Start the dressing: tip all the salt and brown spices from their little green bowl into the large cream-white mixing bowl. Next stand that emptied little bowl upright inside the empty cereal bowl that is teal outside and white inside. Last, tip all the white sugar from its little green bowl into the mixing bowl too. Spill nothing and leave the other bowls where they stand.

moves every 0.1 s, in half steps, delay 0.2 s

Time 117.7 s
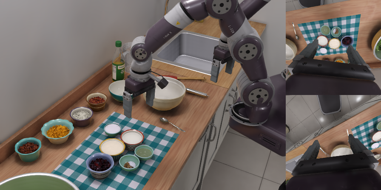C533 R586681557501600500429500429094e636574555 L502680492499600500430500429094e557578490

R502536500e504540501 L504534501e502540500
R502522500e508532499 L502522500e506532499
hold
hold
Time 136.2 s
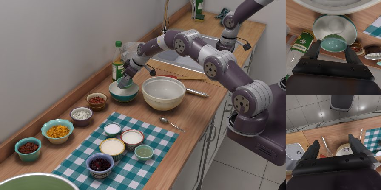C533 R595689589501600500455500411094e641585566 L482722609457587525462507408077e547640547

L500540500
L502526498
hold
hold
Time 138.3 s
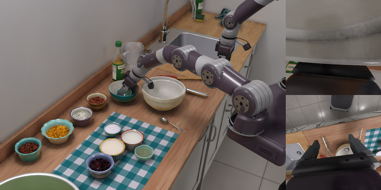C533 R595689589501600500455500411094e641585566 L482738611455586522455500411077e547656550

L502498498500500500510
L502498498500500500506
hold
hold
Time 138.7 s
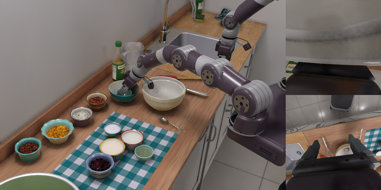C533 R595689589501600500455500411094e641585566 L482738611455586522455500411079e547656550

L502486498
L503464496
L501444492500502500500
L501430484500504500500
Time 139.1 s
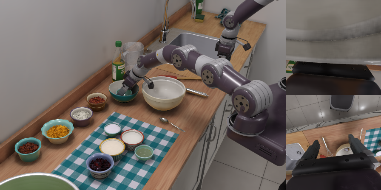C533 R595689589501600500455500411094e641585566 L482737611455586522455500411083e547655550

L502428464500510500511
L499436439500518498500
L497452417498520498500
L495470400498516500500
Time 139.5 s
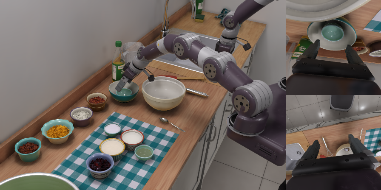C533 R595689589501600500455500411094e641585566 L482724607456586525452500412094e547639547

L497486392500510500500
L497496388
L495504388498498500500
L495508388498492500500
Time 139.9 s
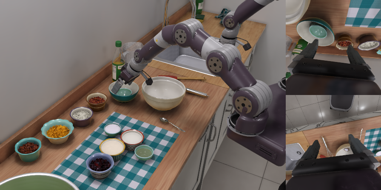C533 R595689589501600500455500411094e641585566 L481717590459586530442500419094e544622535

L495512390498484498500
L495516388500480498500
Re498502500 L493520390500480500500e476490458
L494526396498480500500e474500461
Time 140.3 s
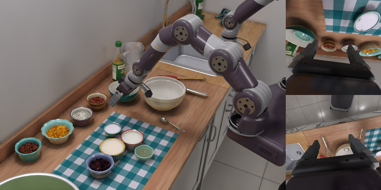C533 R595689589501600500455500411094e641585566 L479718567458586528444500417094e541615524

L494528412498482500500e477508468
L496526437498488500500e481512477
L500518464498494500500e488510488
Le495506495
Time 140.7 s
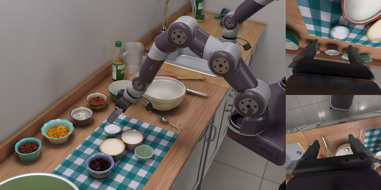C533 R595689589501600500455500411094e641585566 L478724543455587521458500409094e537615515

L503500496500498502500
hold
L502496498500500500500
hold
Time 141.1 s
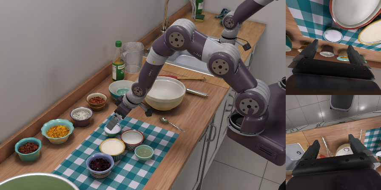C533 R595689589501600500455500411094e641585566 L477727538454587519461500408094e535616514

hold
L502498500
hold
hold
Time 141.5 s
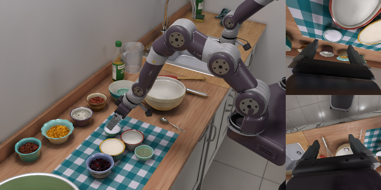C533 R595689589501600500455500411094e641585566 L477727538454587519461500408094e535616514

L504498501
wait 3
L499506504
L497516506
L493528507
L489538508500502500500
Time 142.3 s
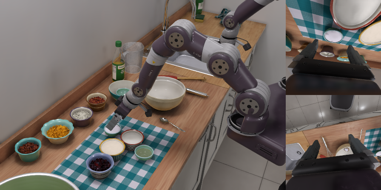C533 R595689589501600500455500411094e641585566 L477728539454587519461500408094e535617514

L489544508
L491542507
L495532503
L498520502
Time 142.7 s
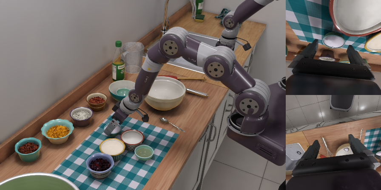C533 R595689589501600500455500411094e641585566 L475736540454587520460500408094e531624516

hold
L502500500
L502498500500500502492
hold
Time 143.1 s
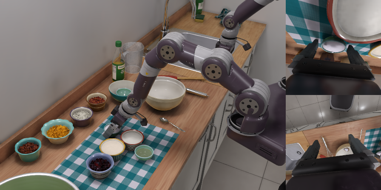C533 R595689589501600500455500411094e641585566 L473741541454587520460500408094e529629517

L502498498500500500492
hold
L502496500500500500492
L502496500
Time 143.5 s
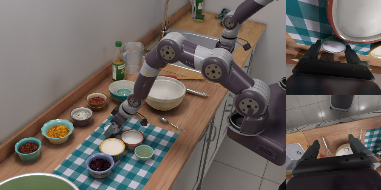C533 R595689589501600500455500411094e641585566 L473741541454587520460500408078e529630517

L502496500500500500492
hold
hold
hold
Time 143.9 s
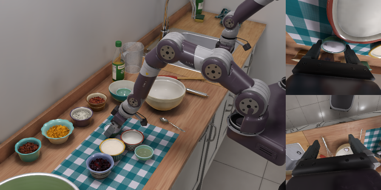C533 R595689589501600500455500411094e641585566 L473741541454587520460500408073e529630517

hold
hold
L502496498
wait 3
L502482500
L502466500
L506444501
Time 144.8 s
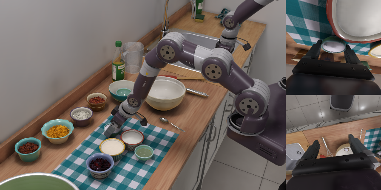C533 R595689589501600500455500411094e641585566 L473741541454587520460500408073e530629517

L509426506
L519414519500504500500
L529410533500510500500
L545422550500514500500
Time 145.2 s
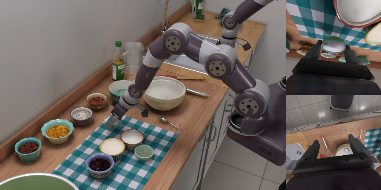C533 R595689589501600500455500411094e641585566 L474728542454587520460500408073e533620516

L557438564500518500500
L565454575500522500500
L570468582500524500500
L574478584500524498500
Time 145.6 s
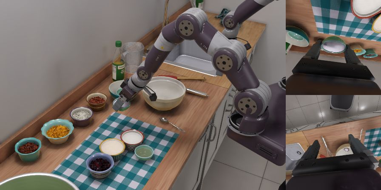C533 R595689589501600500455500411094e641585566 L484713553456586525449500414073e544608517

L576484585500524498500
L576488585500524500500
L575490587500524500500
L574492584500524500500
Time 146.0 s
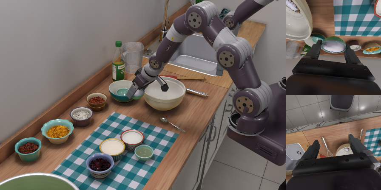C533 R595689589501600500455500411094e641585566 L499709570462587532435500424073e552604524

L572494582500524500500
L569496578500522500500
L565496573500518500500
L560496566499514496500
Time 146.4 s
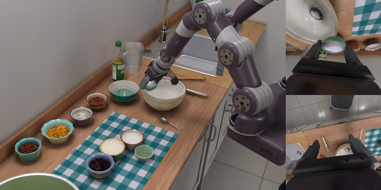C533 R595689589501600500455500411094e641585566 L514708587468587539423500437073e559603531

L555498559495508493500
L544498545495504493500
L530498529497502493500
L518498513
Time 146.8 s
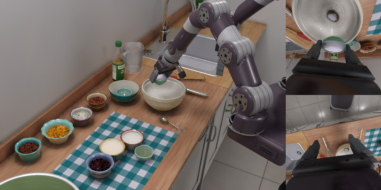C533 R595689589501600500455500411094e641585566 L525708601475589539418501443073e564605538

hold
L502498498
hold
hold
